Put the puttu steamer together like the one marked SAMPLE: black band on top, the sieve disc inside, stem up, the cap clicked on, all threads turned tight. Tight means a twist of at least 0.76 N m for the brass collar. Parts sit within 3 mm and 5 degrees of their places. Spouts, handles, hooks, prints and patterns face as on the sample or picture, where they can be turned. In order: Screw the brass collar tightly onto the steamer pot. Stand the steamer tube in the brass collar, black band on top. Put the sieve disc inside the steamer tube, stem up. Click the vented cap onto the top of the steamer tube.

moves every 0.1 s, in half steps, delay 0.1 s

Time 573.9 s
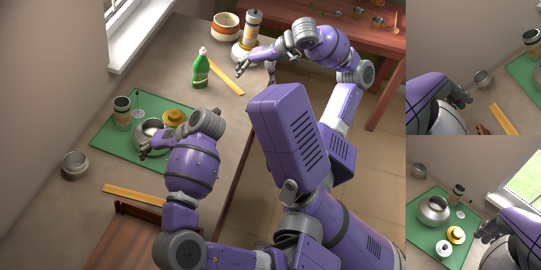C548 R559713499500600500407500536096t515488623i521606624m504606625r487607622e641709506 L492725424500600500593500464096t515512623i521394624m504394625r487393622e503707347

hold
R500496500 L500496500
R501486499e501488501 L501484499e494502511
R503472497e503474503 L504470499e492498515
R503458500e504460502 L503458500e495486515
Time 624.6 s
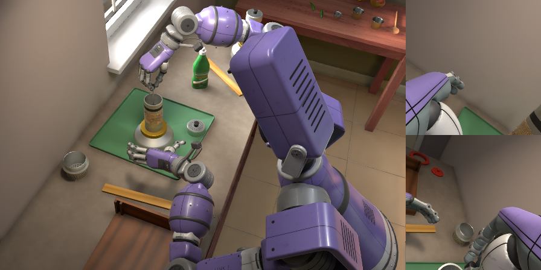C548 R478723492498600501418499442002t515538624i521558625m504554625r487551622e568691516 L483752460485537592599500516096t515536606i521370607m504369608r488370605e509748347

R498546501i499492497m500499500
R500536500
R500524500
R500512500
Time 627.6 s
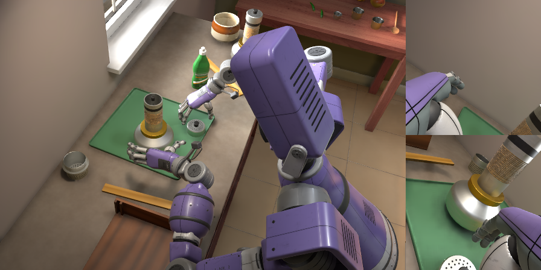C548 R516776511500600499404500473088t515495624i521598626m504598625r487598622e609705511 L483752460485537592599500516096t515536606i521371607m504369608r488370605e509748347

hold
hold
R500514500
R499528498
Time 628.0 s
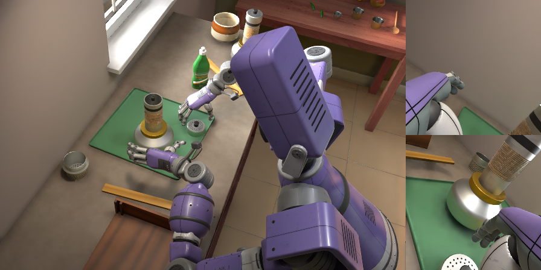C548 R516777511500600500404500473088t515495624i521598626m504598625r487598622e608705512 L483752460485537592599500516096t515536606i521371607m504369608r488370605e509748347

R499534498
R502534499500502500500t500503500i500498500m500497500r500498500e483490507
R502532499t500505500i500493500m500495500r500496500e482484508
R500526500t500505500i500497500m500495500e483486507
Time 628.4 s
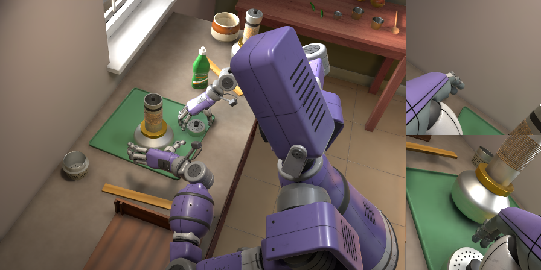C548 R516784511500600500403500474085t515497624i521596626m504596625r487597622e605704513 L483752460485537592599500516096t515536606i521371607m504369608r488370605e509748347

R500514500t500505500i500497500m500495500r500496500e489494504
Rt500505500i500497500m500496500r500496500e500500500
R500500500r500496500
Rt500505500i500495500m500496500r500495500
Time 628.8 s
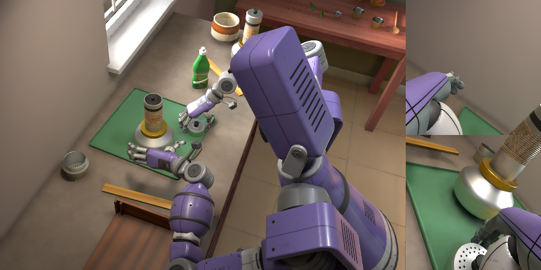C548 R516786511500600500403500474073t515503624i521591626m504590625r488592622e603702514 L483752460485537592599500516096t515536606i521371607m504369608r488370605e509748347

Rt500510500i500491500m500491500r500490500
Rt500512500i500490500m500489500r500489500
Rt500501500i500497500m500499500r500496500
Rt501516499i499495499m500497499r500499500
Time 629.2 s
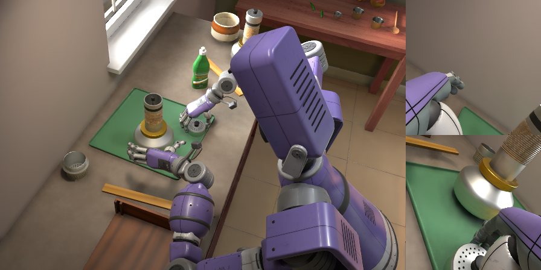C548 R516786511500600500403500474063t515506624i521584626m504584626r488581622e603702514 L483752460485537592599500516096t515536606i521371607m504369608r488370605e509748347

Rt502534495i499486498m500492498
R500498500t503547489i499478497m500487498
R500478500t503544489i499476496m500486497
R500454500t503544488i499472496m501482497r500497500
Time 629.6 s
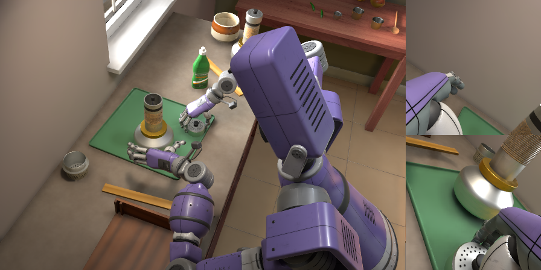C548 R516786511500600500403500474060t515511624i521585625m504586625r488581622e603702514 L483752460485537592599500516096t515536606i521371607m504369608r488370605e509748347

R500428500500496500500i499472495m501481496
R499408498500490500500r500493499e528504489
R500398500500488500500t502542489i500473496m501482497
R500396500500488500500t502539490i500475496m501483497
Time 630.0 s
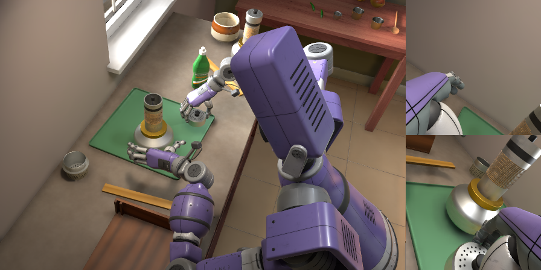C548 R516770511500600500405500470060t516510625i521585625m504585625r487579622e608702512 L483752460485537592599500516096t515536606i521371607m504369608r488370605e509748347

R496398497500488500500t501537491i499478497m501485497
R490398494500488500500t501534493i499480498m500486498r501496500e489502504
R478402489500488500500t500533494i499481498m500487498r501497500
R463406484500488500500t500532494i499482498
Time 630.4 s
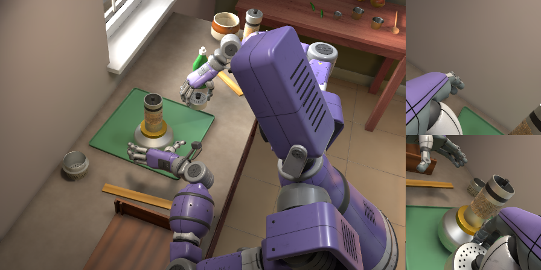C548 R515747510499600500408499462060t516509625i521584625m504585625r488579622e610702511 L483752460485537592599500516096t515536606i521371607m504369608r488370605e509748347

R449418474499488498500t500531494
R436428467499488498500r500497499
R424444462500488500500t500536492i499479497m501486497r500496499
R416452460500488500500t501539491i499478497m501485497
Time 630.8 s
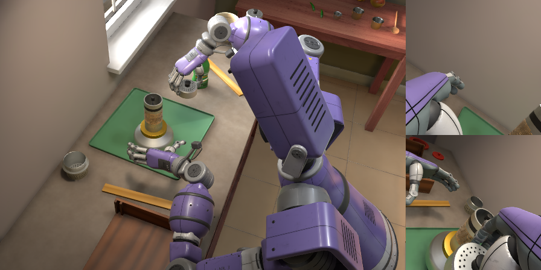C548 R504731504500600500412500453060t515509624i521584625m504585625r487579622e598699515 L483752460485537592599500516096t515536606i521371607m504369608r488370605e509748347

R414460456500490500500t501540490i499477496
R416466455500490500500
R423480461501490502500t501539491i500477497
R437498469501490502500i500478497
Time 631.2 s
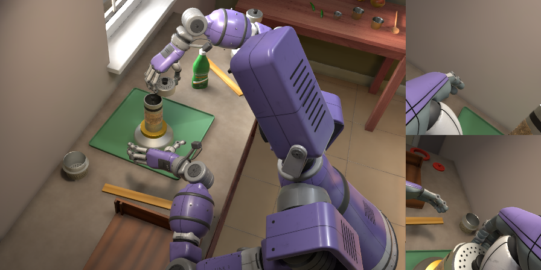C548 R485722495500600500416500446060t515509624i521584625m504585625r487578622e577694517 L483752460485537592599500516096t515536606i521371607m504369608r488370605e509748347

R461520480501492502500e465494494
R484534493t501537492i499480497m500486498e491500500
R498526501t501536492e503502501
Re503502501
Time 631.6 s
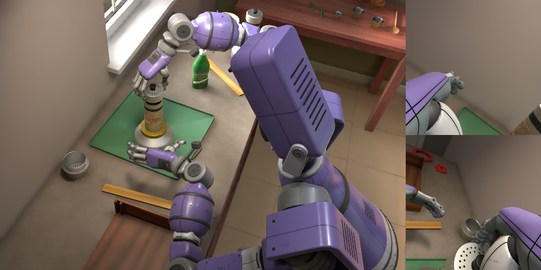C548 R478727492500600500418500443060t515509624i522584625m504585625r487578622e568693516 L483752460485537592599500516096t515536606i521371607m504369608r488370605e509747347

R502500499t501535493
Ri499481498
hold
R503506498505500509500
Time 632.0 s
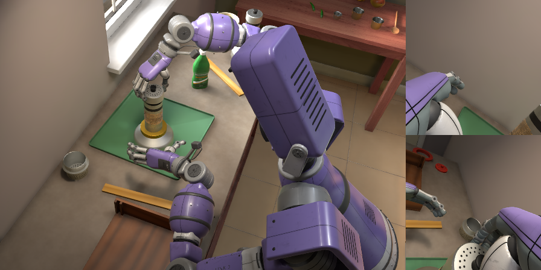C548 R478727491500600500418500443060t515509624i522584625m504585625r487578622e568693516 L483752460485537592599500516096t515536606i521371607m504369608r488370605e509748347

R509512495509500516500
R509514495507500517500
R505510497504500511500
R498508501
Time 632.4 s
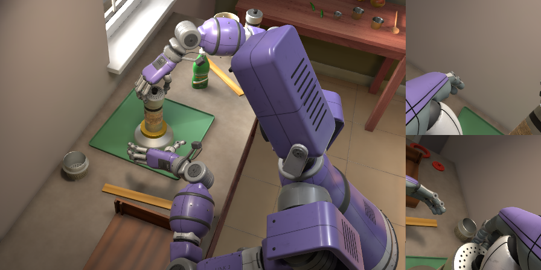C548 R479730491490599505418495443060t515509624i521584625m504585625r487578622e574694517 L483752460485537592599500516096t515536606i521371607m504369608r488370605e509748347

R495506503
R495504503499500498500
R497504502498500497500
R496506500493500488500
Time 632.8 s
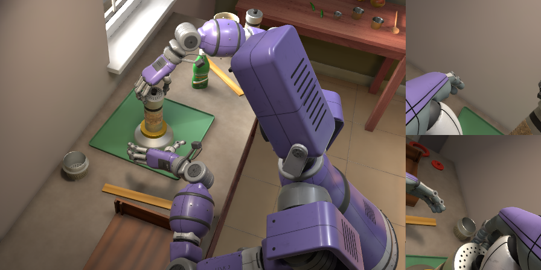C548 R479731491490599505418495443060t515509624i521584625m504585625r487578622e574694517 L483752460485537592599500516096t515536606i521371607m504369608r488370605e509748347

R494508501491500480500
R496508500494498485500
R500508500
R502506499
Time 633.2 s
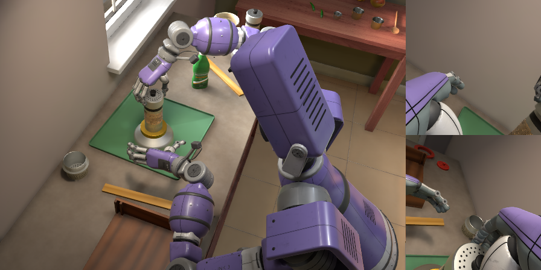C548 R478732491500600500418500442060t515509624i521584625m504585625r487578621e569694517 L483752460485537592599500516096t515536606i521371607m504369608r488370605e509748347

hold
hold
R500510500
R500518500
R500524500
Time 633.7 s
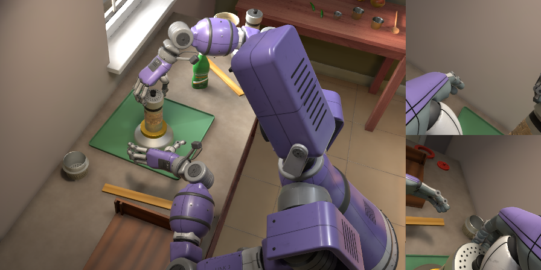C548 R478733491499600500418500442060t515509624i521583625m504585625r487578621e569694517 L483752460485537592599500516096t515536606i521371607m504369608r488370605e509748347

R500528500
R502534499499500498500t503537493m500488498r500495500
R503540501t503538492i499481497m500488498
R501540502t504540491i499480497m501487498r501496500
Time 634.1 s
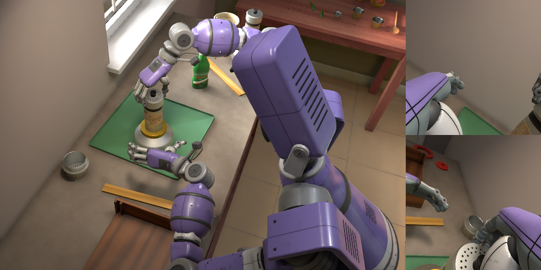C548 R478733491498600500418498443060t514508624i521583625m504584625r487577621e569694517 L483752460485537592599500516096t515536606i521371607m504369608r488370605e509747347

Rt504541491m501487498r501498500
Rt504542491i499479497
hold
R503536501
R501528502
R501520502t503532495i500485498m500491499
R501514502t501511500i500495500m500497500r500499500
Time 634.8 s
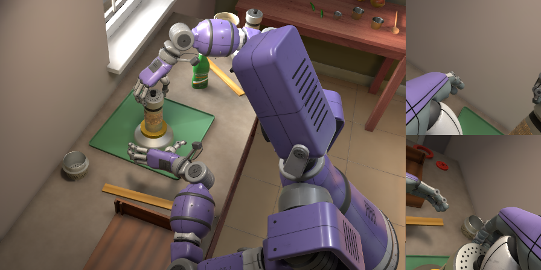C548 R478733491498600500418499442060t514508624i521582625m504584625r487578622e569695517 L483752460485537592599500516096t515536606i521371607m504369608r488370605e509748347

R503510501t500499500i500501500m500501500r500501500
Rt500499500
R503508501t500499500i500501500m500501500r500502500
R501506502t500498500i500502500m500502500r500503500
